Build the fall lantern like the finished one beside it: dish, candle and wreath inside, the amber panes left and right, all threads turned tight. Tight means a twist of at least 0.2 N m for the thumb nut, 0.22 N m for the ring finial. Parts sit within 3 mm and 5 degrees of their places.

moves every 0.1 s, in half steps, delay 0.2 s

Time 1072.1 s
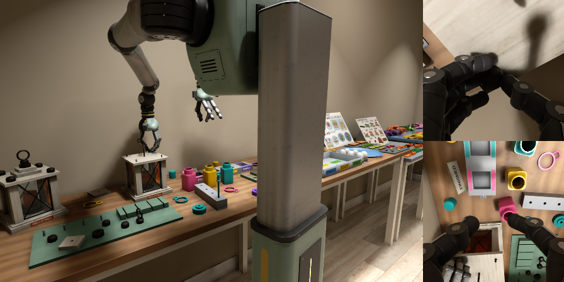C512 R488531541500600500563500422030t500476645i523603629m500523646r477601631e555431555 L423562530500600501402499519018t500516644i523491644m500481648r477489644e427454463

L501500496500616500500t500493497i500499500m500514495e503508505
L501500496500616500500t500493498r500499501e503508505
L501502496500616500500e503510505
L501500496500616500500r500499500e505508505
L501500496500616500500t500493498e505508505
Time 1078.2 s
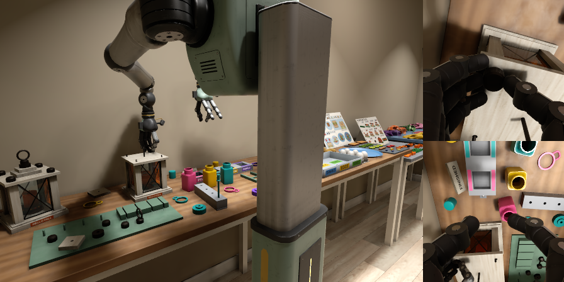C512 R489531540500600500563500422030t500476645i523603629m500523646r477601631e555431555 L424563530500600501575501434018t500516643i523491643m500481647r477492643e424469459

L495498497500610500500t500483492i500502500m500522492r500502500
L496500499500616500500t500487494i500500501r500500501
L496500501500618500500t500490496i500498502m500518495r500498502
L498500501500618500500t500492497i500497502m500517495r500497502
L500500500502616499500t500493498i500497502m500516495r500497502e509472510
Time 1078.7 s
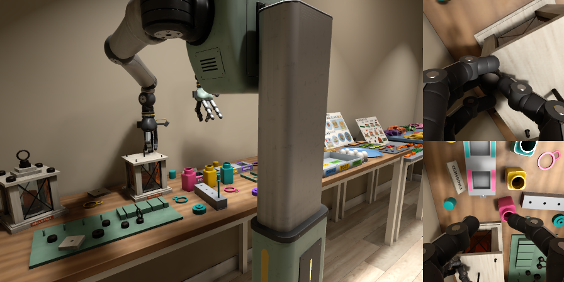C512 R488531540500600500563500422030t500476645i523603629m500523646r477601631e555430555 L424563529500600500489500401017t500513642i523496642m500479647r477497642e424462461

L500500500502616499500t500494498i500497501m500514495r500497501
L500500500500618500500t500495499i500497501m500513496r500497501
L500502500500618500500t500496499i500497501r500497501
L501502498500618500500t500496499i500497501m500515495r500497501e513492509
L501502498500616500500t500496499m500514495e506504507
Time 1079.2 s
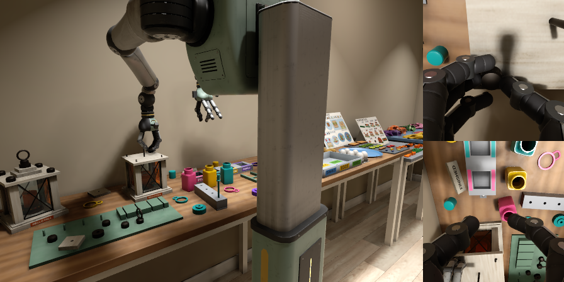C512 R488531540500600500563500422030t500476645i523603629m500523646r477601631e555431555 L423563530500600501407500463018t500516643i523492644m500480647r477493644e427454463

L501502498500618500500t500496499e505508505
L501502498500618500500e505508505
L501502498500618500500e503510505
L501502498500618500500e505508505
L501502498500618500500e507506504
